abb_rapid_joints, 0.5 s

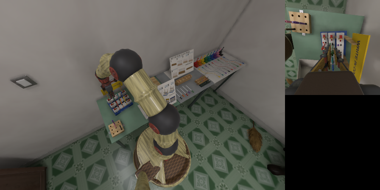R joints -9 16 30 87 0 47 -84, 612 94 229, 0 0 -100, 100 6 0, 10. Torso joints 249. Camera 38 151 969, 46 -33 -82, -58 -82 0
MoveAbsJ [-9.1,16.0,30.1,86.6,-0.2,47.0,-84.0], vmax, fine, tool0;
g_MoveTo 9.5;
Set_torso [248.8];

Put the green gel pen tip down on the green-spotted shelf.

MoveAbsJ [-9.1,16.7,30.8,86.5,-0.2,45.6,-84.0], vmax, fine, tool0;
g_MoveTo 8.7;
